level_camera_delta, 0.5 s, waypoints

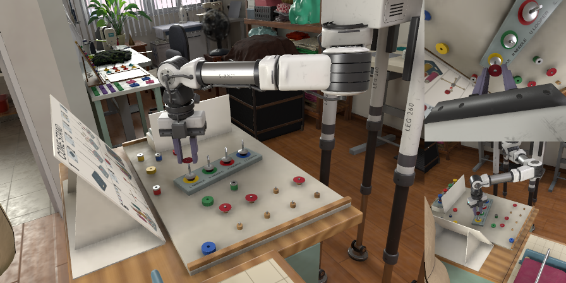R -105 408 759, 0 100 0, 99 0 -13, 28. Base. Camera 501, -4 44 90, 99 10 0

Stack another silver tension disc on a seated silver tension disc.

R500510500500500500473 B500500500
